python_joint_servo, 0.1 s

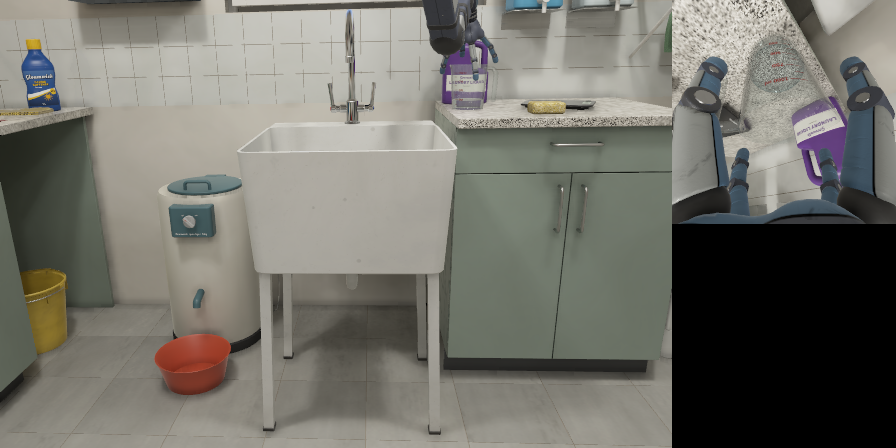R joints 37 38 93 1 -106 -26, 454 -342 1046, 35 -25 -90, 91 -15 39, 150, tips 0 -86 147, 86 0 147, 0 86 146, -86 0 147. Torso joints 602. Base. Camera -1251 512 1097, 93 -22 -30, -23 -97 -2
arm.servo_j([0.646, 0.665, 1.621, 0.018, -1.842, -0.454])
arm.gripper.move(0.150)
arm.move_thumb(0.000, -0.086, 0.147)
arm.move_index(0.086, 0.000, 0.147)
arm.move_middle(0.000, 0.086, 0.146)
arm.move_ring(-0.086, 0.000, 0.147)
torso.move(0.602)
base.move(0.000, 0.000, 0.000)

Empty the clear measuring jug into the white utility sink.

arm.servo_j([0.648, 0.668, 1.532, 0.001, -1.761, -0.437])
